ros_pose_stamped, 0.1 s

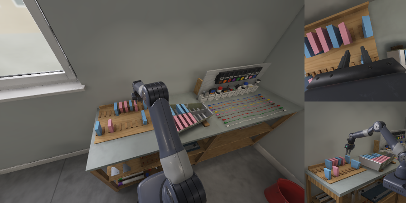R 723 65 158, 31 0 -95, 1 -100 1, 35. Base. Camera 23 131 760, 73 -20 -65, -26 -97 0
pose: {position: {x: 0.7226, y: 0.0649, z: 0.1585}, orientation: {x: 0.988, y: 0.003, z: 0.156, w: 0.002}}
gripper: {position: 0.0349}
base: {forward: 0.0000, left: 0.0000, turn_left: 0.000}

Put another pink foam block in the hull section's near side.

pose: {position: {x: 0.7457, y: 0.1262, z: 0.1586}, orientation: {x: 0.983, y: 0.006, z: 0.182, w: 0.001}}
base: {forward: 0.0000, left: 0.0001, turn_left: 0.000}
